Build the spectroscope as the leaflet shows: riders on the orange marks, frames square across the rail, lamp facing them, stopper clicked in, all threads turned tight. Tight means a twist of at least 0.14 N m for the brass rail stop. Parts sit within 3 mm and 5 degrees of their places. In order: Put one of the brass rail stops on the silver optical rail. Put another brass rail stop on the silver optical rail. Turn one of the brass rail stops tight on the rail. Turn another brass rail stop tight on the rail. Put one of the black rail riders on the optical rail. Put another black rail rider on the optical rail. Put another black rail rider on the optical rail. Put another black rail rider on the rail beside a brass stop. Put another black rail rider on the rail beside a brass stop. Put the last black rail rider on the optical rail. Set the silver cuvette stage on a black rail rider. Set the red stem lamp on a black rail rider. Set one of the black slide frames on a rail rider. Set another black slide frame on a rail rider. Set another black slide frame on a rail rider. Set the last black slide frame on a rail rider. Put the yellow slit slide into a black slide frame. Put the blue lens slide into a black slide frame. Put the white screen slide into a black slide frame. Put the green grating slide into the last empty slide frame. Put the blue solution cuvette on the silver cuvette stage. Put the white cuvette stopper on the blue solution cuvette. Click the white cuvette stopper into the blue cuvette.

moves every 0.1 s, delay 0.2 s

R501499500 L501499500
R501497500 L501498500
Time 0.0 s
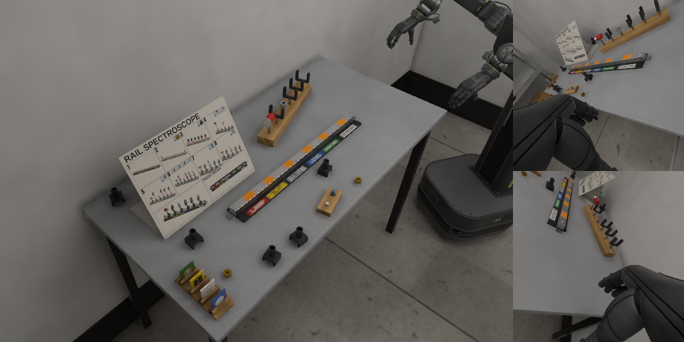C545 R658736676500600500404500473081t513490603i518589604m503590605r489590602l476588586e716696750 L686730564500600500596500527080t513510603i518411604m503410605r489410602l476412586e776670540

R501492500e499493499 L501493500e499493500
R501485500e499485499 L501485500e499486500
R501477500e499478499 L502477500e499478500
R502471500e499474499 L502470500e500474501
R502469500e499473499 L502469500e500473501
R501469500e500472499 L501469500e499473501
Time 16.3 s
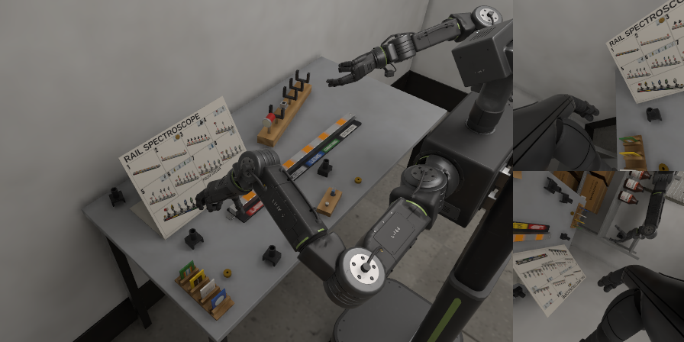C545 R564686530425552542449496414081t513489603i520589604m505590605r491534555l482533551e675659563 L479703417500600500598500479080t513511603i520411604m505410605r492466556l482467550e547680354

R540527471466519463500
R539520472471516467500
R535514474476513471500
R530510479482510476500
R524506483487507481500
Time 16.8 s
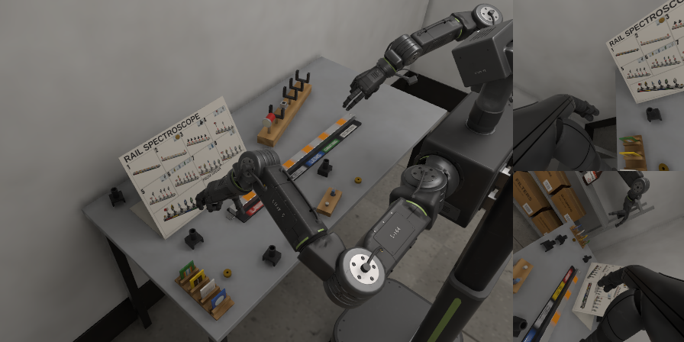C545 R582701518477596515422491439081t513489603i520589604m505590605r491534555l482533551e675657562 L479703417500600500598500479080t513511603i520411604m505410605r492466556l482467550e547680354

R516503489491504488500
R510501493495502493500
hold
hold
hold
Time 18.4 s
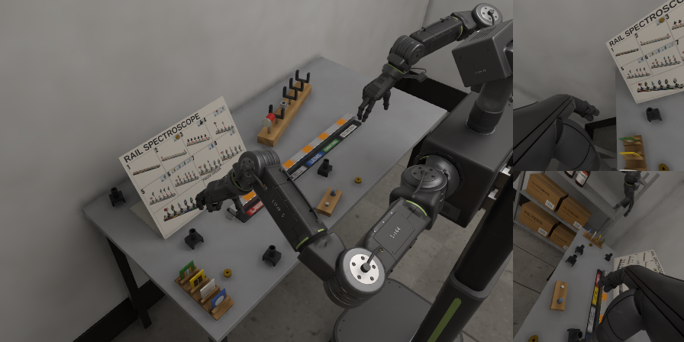C545 R591705512500600500416500446081t513491604i520585605m505588605r491534555l482533551e674658563 L479705417500600500598500478080t513509604i520415605m505412605r492466556l482467550e548680353

R502540500t500511500i500489500m500488500 L502539500t500489500i500511500m500512500
R501541500t500512500i500490500m500488500 L501540500t500488500i500510500m500512500
R501541499t500507500i500495500m500490500e491514505 L501540500t500493500i500504500m500510500
R502541500t500505500i500497500m500495500e491513504 L502540500t500495500i500503500m500505500
R502540500t500499500m500499500 L502540500t500501500i500501500m500501500
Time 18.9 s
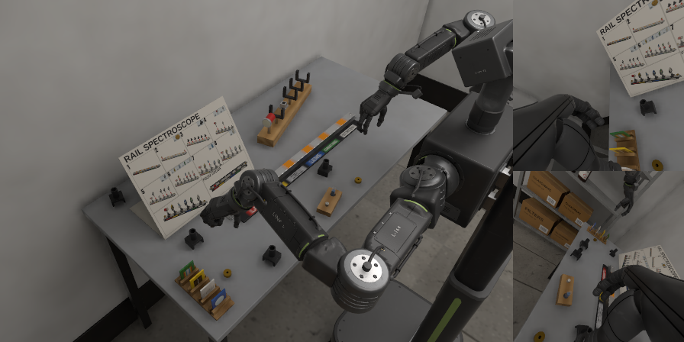C545 R591722512500600500416500446045t513510605i520566606m505568605r491534555l482533551e672665565 L479722417500600500598500478045t513490605i520434606m505432605r492466556l482467550e549680352

R502540500t500506499i500495499m500497499l501500499 L502540500t500494499i500505499m500502499r500500499l501500499
R502540500t500501500i500499500m500499500l501500500 L502540500t500499500i500501500m500501500r500501500l501500500
R501541500t500504500i500498500m500497500 L502540500t500496500i500502500m500503500
R501540500t500500501i500502500m500500501 L501540500t500500501i500498500m500500501
R501540500 L501540500i500499500
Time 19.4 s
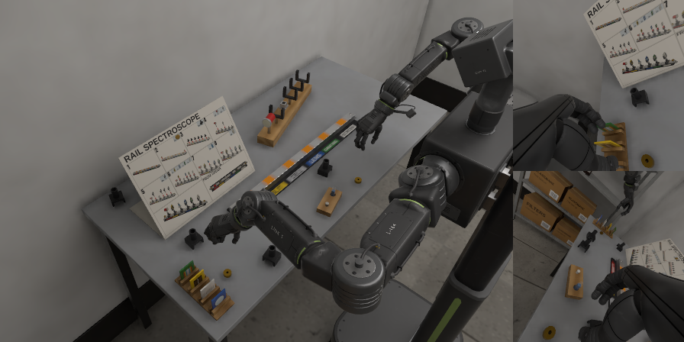C545 R591739512500600500416500446037t513514604i520563605m505564605r491534555l482533550e667673567 L479739417500600500597500478037t513486604i520437605m505436605r492466556l482467550e548680353

R502540500m500501500 L501540500m500499500
R502541500t500500499 L502540499t500500499
R502541500e491525500 L502540499e494506505
R502540500 L502539500e490511511
R502539500 L501539500
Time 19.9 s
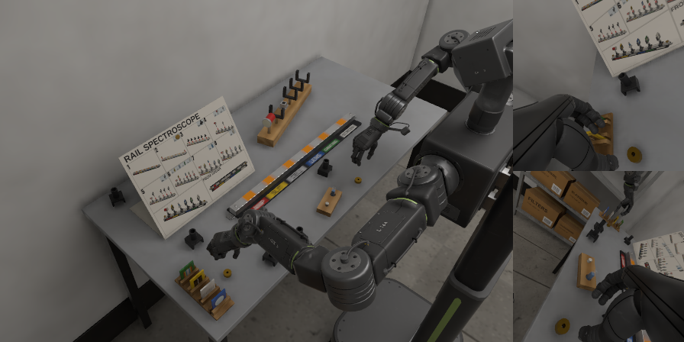C545 R591757512500600500416500446037t513515605i520564605m505564605r491534555l482533550e664684567 L479757417500600500597500478037t513485605i520436605m505436605r492467556l482467550e544683356

R502537500 L501537500
R502526500 L501525500
R501513500 L502512500
hold
hold
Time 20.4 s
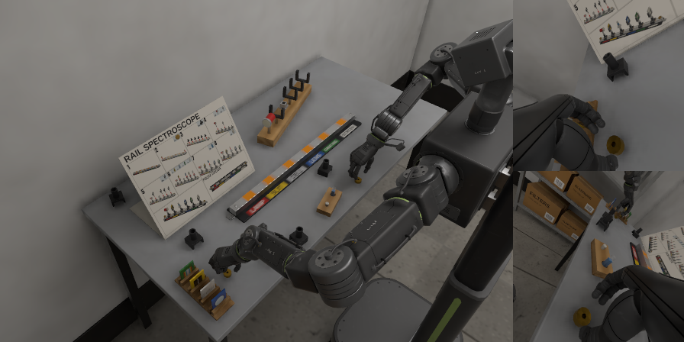C545 R591772512500600500416500446037t513514604i520564605m505564605r491534555l482533550e662693567 L479772417500600500597500478037t513486604i520436605m505436605r492467556l482467550e540688360

hold
hold
R500505500 L500504500
R500510499 L499510500
R500515499 L500514500500500501500
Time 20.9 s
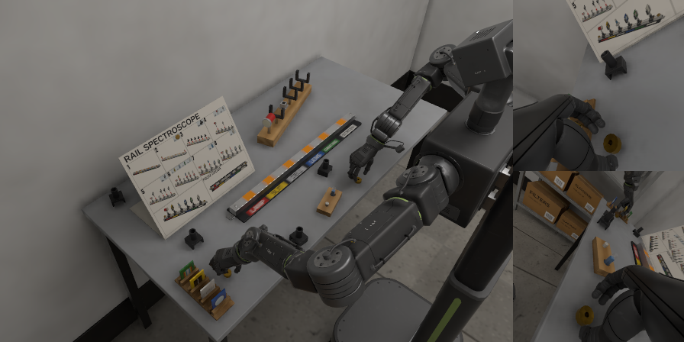C545 R591772512500600500416500447037t513514604i520564605m505564605r491534555l482533550e661693567 L479772417500600500597500478037t513486604i520436605m505436605r492467556l482467550e540688360

R500515500500500500500 L501515501
R501511500 L501510500
L501505500
R502501500500500500500
hold
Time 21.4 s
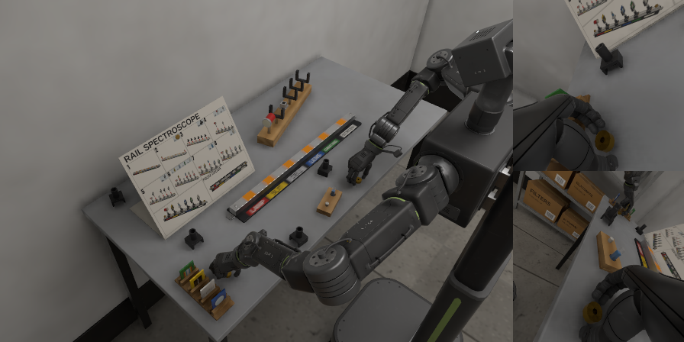C545 R591778512500600500416500446037t513514604i520564605m505564605r491534555l482533550e660697566 L479778417500600500597500478037t513486604i520436605m505436605r492467556l482467550e539690362

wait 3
Rt500502500i500498500m500497500 Lt500498501i500503500m500503500
Rt500504500i500496500m500495500 Lt500496501i500505500m500505500
Ri500496500m500495500 Lt500495500i500505500m500505500
Rt500504500i500496500m500495500 Lt500495500i500505500m500505500
Rt500503500i500496500m500495500 Lt500495500i500505500m500505500
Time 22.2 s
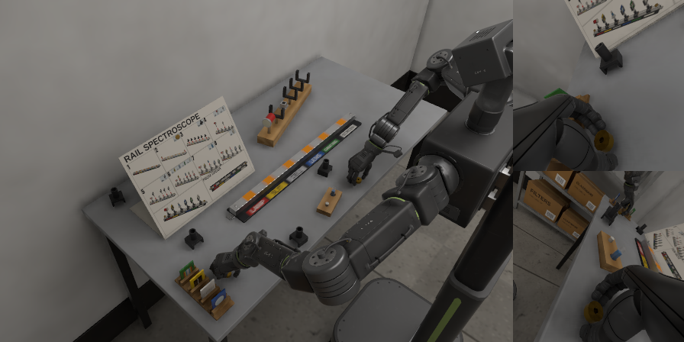C545 R591778512500600500416500446030t513517604i520561605m505560605r491534555l482533550e660697566 L479778417500600500597500478030t513482605i520440605m505440605r492467556l482467550e539690362

Rt500503500i500496500m500495500 Lt500496500i500505500m500505500
Rt500503500i500496500m500495500 Lt500495500i500505500m500505500
Rt500503500i500496500m500495499 Lt499500500i500501500m500505500
Rt500499500i500496500m500499499 Lt500496499i500502499m500502499
Ri500496500 Lt501490497i499505498m500503498r500500498l500500498
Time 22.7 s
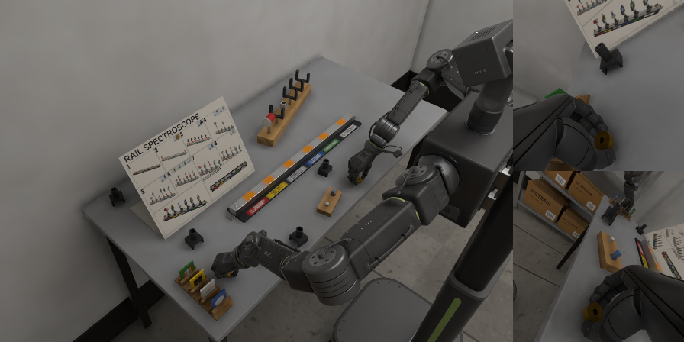C545 R591778512500600500416500446021t513521604i520555605m505554606r491534555l482533550e660697566 L479778417499600500597500478021t513479605i520445606m505446606r492467556l482467550e539690362

Lt501487497m500503498r500500497
Rt500507499i500499499m500497499l500500499 Lm500504498
R501500500t501513498i499497499m500495499r500500497l500500498 Li499506499m500505498r500500497l500500498
Rt501510498i499498499m500496499
Rt500509498i499496499m500495499l501500498 Lr500500498l501500498
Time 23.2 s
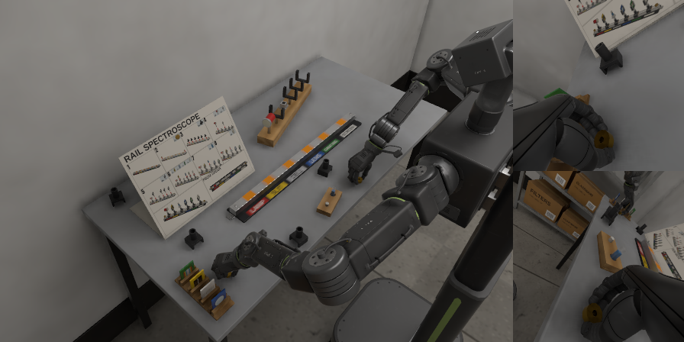C545 R591778512500600500416500446019t513521604i520553605m505553605r491534555l482533550e660697566 L479778417500600500597500478019t513477604i520445605m505446605r492467553l482467548e539690362

R501498500t500510498m500495498r500500498l501501498 L501497500r500500498l501499498
R501494501r500500498 L501494501
R501485506i500495499m500494498r500500498l500500498 L502485504500499500500r500500498l500500498
R502478514r500500498l500500498 L503476511500496500500
R504477533500499500500t500511497r500500498e514468504 L504474529500490500500
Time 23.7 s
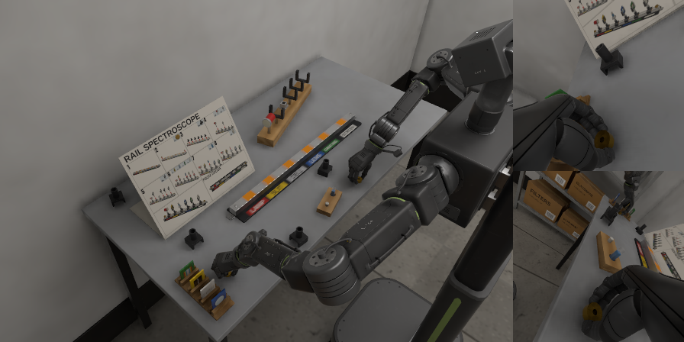C545 R591776512500600500416500446019t513522604i520553605m506553605r492534551l483533547e661696566 L479776418500600500598500478019t513477605i520445606m505446605r492467550l482466545e539689362

R506482552500498500500i499495498r500500498l500500498e523471503 L505476548501484500500r500499499l500499499
R505486567500498500500t501512497m499494497r500501498l500501498e532484501 L506481563500479500500t501488497i499507498m500506498e472518540
R505488574500498500500t501514496i499494498m499493497e534496499 L506482570500476500500t501486496i499508498r500499499e468520552
R506488575500498500500r500501499 L506483573500476500500t501485495i499508497m500507497r500499499l500499499e467519563
R507488574r500501499l500501499 L507484573500476500500e469514571
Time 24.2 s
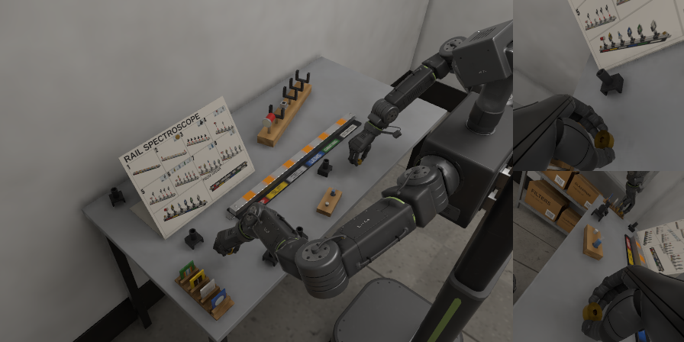C545 R592768537501600500417501445018t513522604i520553605m505552605r492535548l482534543e671687567 L480766440500600500600500505018t513477604i520446606m506446605r492466548l482465543e532694372

R507488573500498500500m500493497 L509486574500476499500e469490584
R506489573500498500500 L508486571500476500500t501485496r499499499e473467594
R506489573500497500500 L505487564499478501500e482458594
R506489574 L502491553499481502500e493466583
R506488573501498501500 L502503535500487501500e499481561
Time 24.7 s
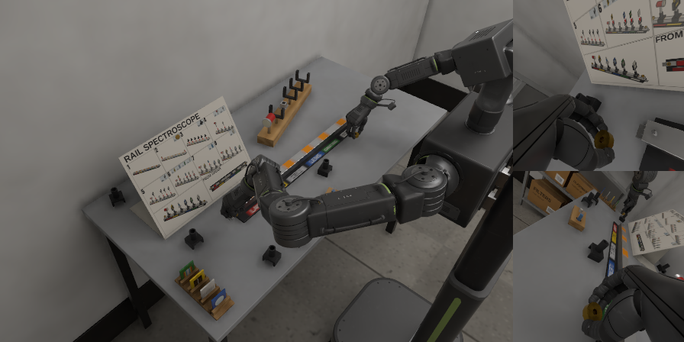C545 R594764565501600499418500442018t513522604i520553605m505552605r492536547l482535543e677689567 L483762468501600501594499535018t513477604i520446605m506446605r491465547l482465543e520689406

R506489571501498500500 L502514518e502493539
R505492565501498500500 L501515504
R504497556501498500500 L500509499500500500500
R503509537
R502519519
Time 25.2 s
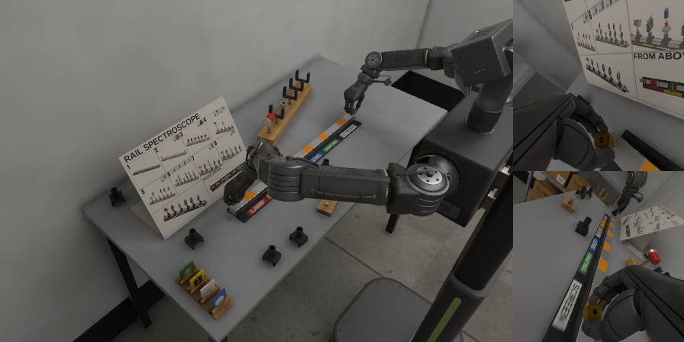C545 R596760595499600499420499440018t513522604i520553605m505552605r492536547l482535543e667693567 L483765477500600500589500546018t513477604i520446605m506446605r491465547l482465543e520684422

R501518505 L501500499
R501510500
hold
R501500498501500499500
hold
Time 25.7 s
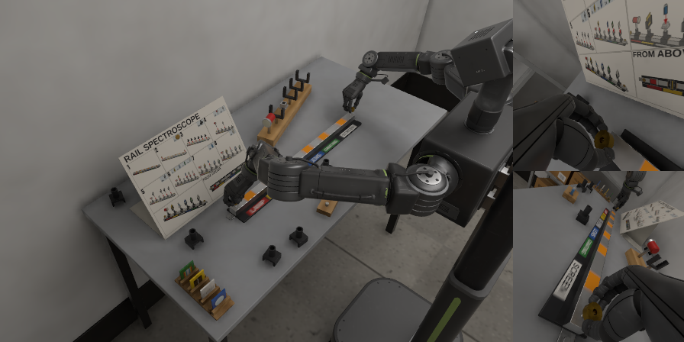C545 R597766600499600499421499439018t513522604i520553605m505552605r492536547l482535543e662697566 L483766477500600500589500546018t513477604i520446605m506446605r491465547l482465543e520684422

R500499499
hold
hold
hold
hold
hold
